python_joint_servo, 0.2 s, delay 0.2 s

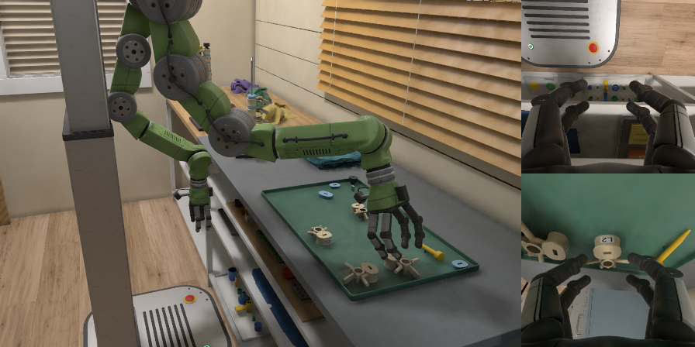R joints 32 6 25 68 134 93 104, 490 -543 806, 14 -45 -88, 96 29 0, 56, tips 19 -36 146, 18 36 147, -18 36 146, -18 -36 146. L joints -4 -18 -12 86 162 65 76, 208 189 532, 0 0 -100, 0 100 0, 59, tips 18 38 146, 18 -38 147, -18 -38 146, -18 38 147. Torso joints 723. Base. Camera -92 -1198 1320, 33 86 -39, 94 -35 2
right.servo_j([0.556, 0.099, 0.441, 1.191, 2.335, 1.626, 1.812])
right.gripper.move(0.056)
right.move_thumb(0.019, -0.036, 0.146)
right.move_index(0.018, 0.036, 0.147)
right.move_middle(-0.018, 0.036, 0.146)
right.move_ring(-0.018, -0.036, 0.146)
left.servo_j([-0.068, -0.311, -0.212, 1.495, 2.830, 1.142, 1.327])
left.gripper.move(0.059)
left.move_thumb(0.018, 0.038, 0.146)
left.move_index(0.018, -0.038, 0.147)
left.move_middle(-0.018, -0.038, 0.146)
left.move_ring(-0.018, 0.038, 0.147)
torso.move(0.723)
base.move(0.000, 0.000, 0.000)

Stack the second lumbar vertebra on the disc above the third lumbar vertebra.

right.servo_j([0.557, 0.114, 0.401, 1.164, 2.359, 1.558, 1.856])
right.gripper.move(0.039)
right.move_thumb(0.019, -0.031, 0.146)
right.move_index(0.018, 0.029, 0.146)
right.move_middle(-0.018, 0.030, 0.146)
right.move_ring(-0.018, -0.030, 0.146)
left.gripper.move(0.060)
left.move_middle(-0.018, -0.038, 0.147)
